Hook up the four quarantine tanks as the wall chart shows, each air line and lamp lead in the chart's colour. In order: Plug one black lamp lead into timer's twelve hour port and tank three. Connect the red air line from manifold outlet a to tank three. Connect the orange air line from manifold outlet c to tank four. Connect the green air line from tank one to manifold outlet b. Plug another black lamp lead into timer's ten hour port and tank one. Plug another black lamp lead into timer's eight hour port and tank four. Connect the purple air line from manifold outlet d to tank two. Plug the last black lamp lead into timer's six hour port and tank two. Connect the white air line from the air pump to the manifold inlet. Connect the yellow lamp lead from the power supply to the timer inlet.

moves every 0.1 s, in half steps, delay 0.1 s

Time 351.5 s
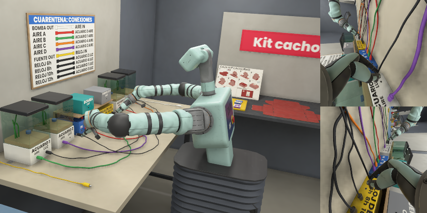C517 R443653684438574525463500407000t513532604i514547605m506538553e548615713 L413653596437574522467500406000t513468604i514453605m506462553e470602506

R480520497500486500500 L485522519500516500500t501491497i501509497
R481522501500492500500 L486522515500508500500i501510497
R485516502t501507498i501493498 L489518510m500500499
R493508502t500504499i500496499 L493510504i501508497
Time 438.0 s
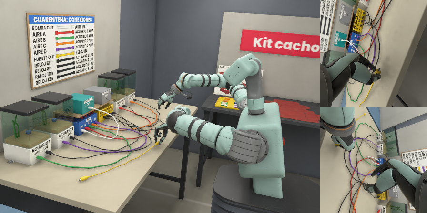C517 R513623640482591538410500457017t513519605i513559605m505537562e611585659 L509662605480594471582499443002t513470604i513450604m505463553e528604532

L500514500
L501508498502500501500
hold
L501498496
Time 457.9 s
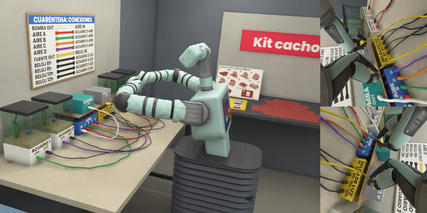C517 R446628691458573553421500438000t513532604i514547605m506537556e537595731 L440629661433573486520500402000t512468604i514453605m505463553e468598571

R495502505500466500500t501509497m500500498 L505556536501536498500
R495502503500468500500m500501498 L499562527501536498500
R495500503500472500500 L493562519501534498500
R497502503499474498500 L488558515501530498500
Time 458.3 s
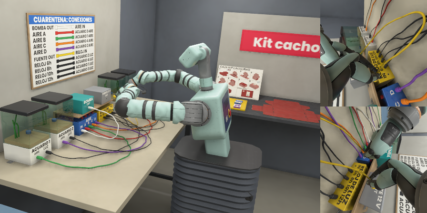C517 R443629691445574539442500419000t513532604i514547605m506538553e541596734 L442643672433574507489499401000t512468604i514453605m505463553e468607572

R498502501499478498500t500506498i501495498 L484552512502522499500
R498500501500480500500t500503499i500498499m500499501 L482548512502516499500
R496498501499484502500m500499502 L481540509
R496498501499488502500m500499503 L484530506500504500500
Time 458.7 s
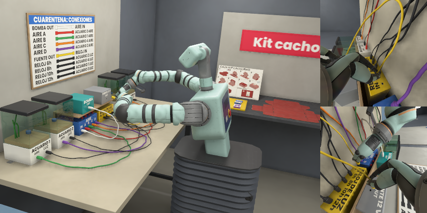C517 R442630692440574529456500410000t513532604i513548605m506537553e542598734 L438655676435574517474500403000t512468604i514453605m505463553e469613574

R496500499 L489518501t501493498i501507498
R496502499500498500500 L496508501t501496499i501504499
R500500500501498498500 Lt501497499i501503499m500500502
L501498498m500500503
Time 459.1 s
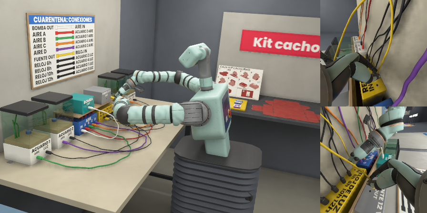C517 R441631692439574526460499408000t513532604i513548605m506537556e541599734 L435659677436574518473500404000t512468604i514453605m505463553e469615576

hold
R501496496 Li500504499m500500502
hold
hold
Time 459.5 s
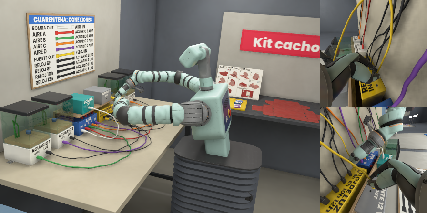C517 R441630693439575526460500408000t513532604i513548605m506537556e541599734 L435659677436574518473500404000t512468604i514452605m505463556e469615576

hold
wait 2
L501496496
hold
L501498496
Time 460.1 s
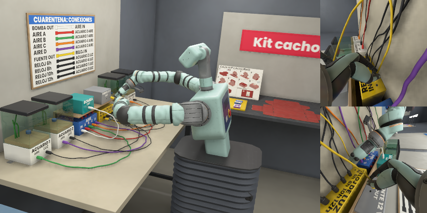C517 R441630693439575526460500408000t513532604i513548605m506537556e541599734 L435659677436574518473500404000t512469604i514453605m505463556e469615576

hold
hold
R500500500 L498500499
R498506501 L492502500
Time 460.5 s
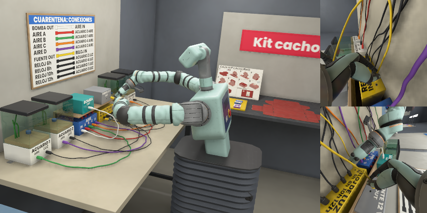C517 R441631693439575526460500408000t513532604i513548605m506537556e541599734 L435660676436574518473500404000t512469604i514453605m505463556e469615576

R493514504e489506493 L487502501
R488518507 L487500503
R488512507 L494498500
R488506505
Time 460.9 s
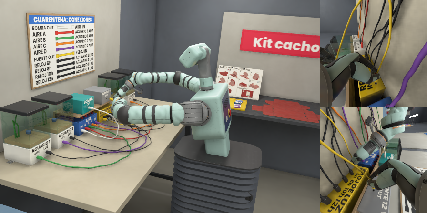C517 R438634694439575526460500408000t513532604i513548605m506537556e540600733 L431661677436574518473500404000t512469604i514453605m505463556e470615577

R491500502 L501496498
R494496498 L498498499
R496494499 L496498501
R496494499 L494496498
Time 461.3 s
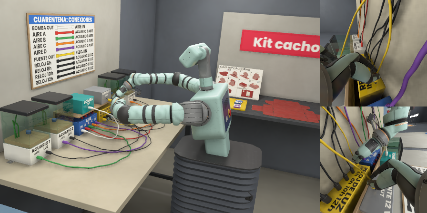C517 R436635695439575526460500408000t513532604i513548605m506537556e539601732 L431661678436574518473500404000t512469604i514453605m505463556e470615578

R496492499499502496500 L497496497500504500500
R497488497497506489500 L495496497500506500500
R497486495496506484500t500504499i501496499 L495496497500504500500
R497488497496506484500t500505499i501495499 L496496499
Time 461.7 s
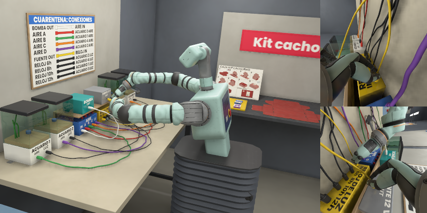C517 R435634695444579526458500409000t513532604i513548605m506537556e536599730 L429661678436575520471500404000t513469604i514453605m505463556e470614579

R495488497496506484500t500506498i501494498m499500499 L496496499t501495499i501505498
R494490498495504486500t500507498i501493498 L498496499500500500500t500494499
R494492498496502491500t500508497i501492497m500501498 L499498498t500493498i501506498m500500499
R496496501t500509497 L499498498t500492498i501507498m500500498
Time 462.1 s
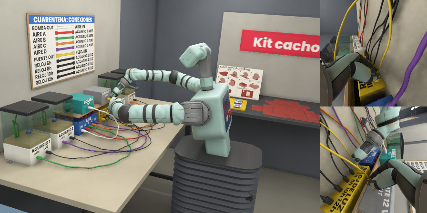C517 R435632695454585525455502411000t514532604i514547605m505537555e532597728 L429660678437575520470500405000t513468604i514453605m505463556e470614579

Rm500501498 Lt500492497i501508497
Lt500491497i501509497m500500498
hold
Lm500500498
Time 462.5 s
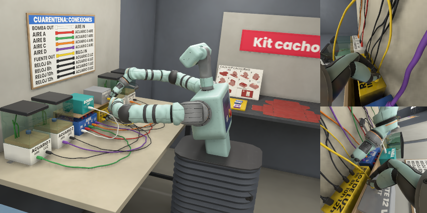C517 R435632695454586525455502411000t514532604i514547605m505538553e532597727 L429660678437575520470500405000t513468604i514453605m505463554e470614579

Ri501492497 Lt500490497i501510497
R498500501t500510497i501491497 L499500498i502510496
Lt501489496
R497500503 L499500498i502510496
L499500498
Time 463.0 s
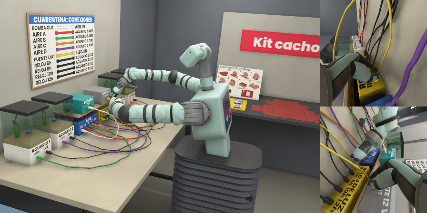C517 R435632695454586525455502411000t514532604i514547605m505538553e532597727 L429661678437575520470500405000t514468604i514453605m506463553e470614579

R497500503 L494500498
R495502505 L492498500
R490502506 L490498499
R488502505 L487500501
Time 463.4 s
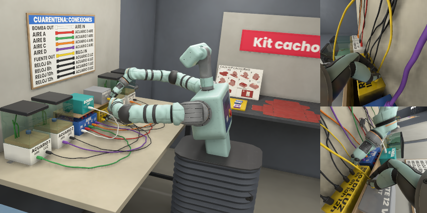C517 R435632695454586525455502411000t514532604i514547605m505538553e532598727 L428661678437575520470500405000t514468604i514453605m506463552e470614580

R488502507 L485500500
R485502508 L485500502
R483502508 L483502502
R486502507 L481502501
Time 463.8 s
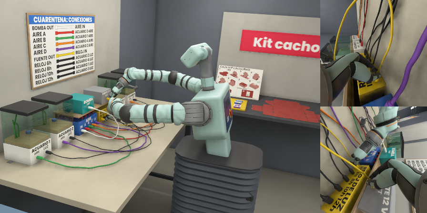C517 R433632696455586524455502410000t514532604i514546605m505538553e530598726 L427661678437575520470500405000t514468604i515453605m506463552e471614581

R485502508 L485500502
hold
R485504510 L484502500
hold
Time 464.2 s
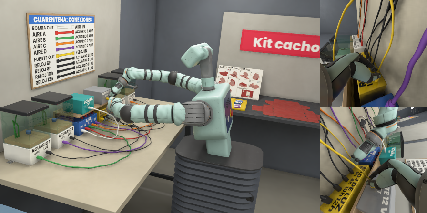C517 R433632696454586524456502410000t514531605i514546605m505538553e530599725 L427661678437575520470500405000t514468604i515454605m506463552e471615582

hold
R492504506t500510496i501493497 L490504497t499491497i500509497m500500501
R499504504t499503498i499499499m500500502 L497504495t498497499i499502499m500501504
R504506501t499495500i499505500m500499505 L503502495t499505500i499495500m500501508
